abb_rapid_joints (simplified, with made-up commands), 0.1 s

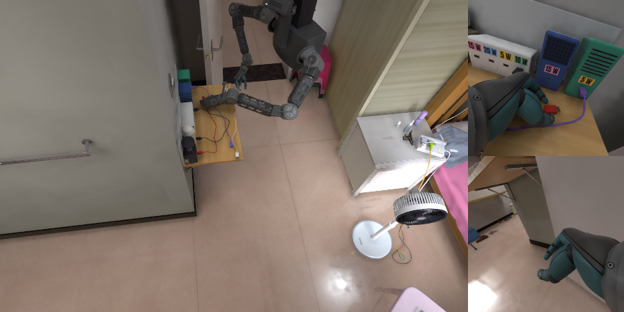R joints 34 71 -101 128 -50 -32 160, 301 -121 546, 6 74 -67, 100 -8 0, 14, tips 15 27 124, 15 68 126, 6 43 74, -10 40 66. L joints 55 29 -46 86 59 -51 58, 683 44 813, 4 -74 -67, -100 -5 0, 15, tips 16 -26 124, 15 -68 126, 6 -44 74, -10 -40 66. Torso joints 114. Base. Camera 1180 1245 2357, -26 -43 -87, -87 49 1
T_ROB_R: MoveAbsJ [33.9,70.7,-100.6,127.9,-49.5,-32.3,160.3], v10, fine, tool0;
T_ROB_R: g_MoveTo 13.9;
T_ROB_R: Set_thumb [15.4,26.6,124.3];
T_ROB_R: Set_index [15.2,67.5,125.6];
T_ROB_R: Set_middle [6.4,43.5,74.1];
T_ROB_R: Set_ring [-9.8,40.1,65.7];
T_ROB_L: MoveAbsJ [54.7,29.1,-46.3,86.0,59.0,-51.3,58.3], v10, fine, tool0;
T_ROB_L: g_MoveTo 15.3;
T_ROB_L: Set_thumb [15.7,-25.7,124.2];
T_ROB_L: Set_index [15.3,-68.2,125.6];
T_ROB_L: Set_middle [6.1,-43.8,74.4];
T_ROB_L: Set_ring [-10.0,-40.4,65.6];
Set_torso [113.8];
Set_base [0.0,0.0,0.0];

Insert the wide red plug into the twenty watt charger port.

T_ROB_R: MoveAbsJ [33.9,70.7,-100.6,127.9,-49.6,-32.3,160.3], v10, fine, tool0;
T_ROB_R: g_MoveTo 14.1;
T_ROB_R: Set_thumb [15.8,26.0,124.3];
T_ROB_R: Set_index [14.7,67.8,125.5];
T_ROB_R: Set_middle [6.2,43.5,74.1];
T_ROB_R: Set_ring [-9.8,40.4,65.7];
T_ROB_L: MoveAbsJ [54.6,29.1,-46.3,86.1,58.9,-51.3,58.4], v10, fine, tool0;
T_ROB_L: g_MoveTo 9.1;
T_ROB_L: Set_thumb [14.7,-29.1,124.1];
T_ROB_L: Set_index [14.4,-63.7,125.4];
T_ROB_L: Set_middle [6.5,-42.9,73.8];
T_ROB_L: Set_ring [-10.1,-40.5,65.1];
Set_base [0.2,0.2,0.0];
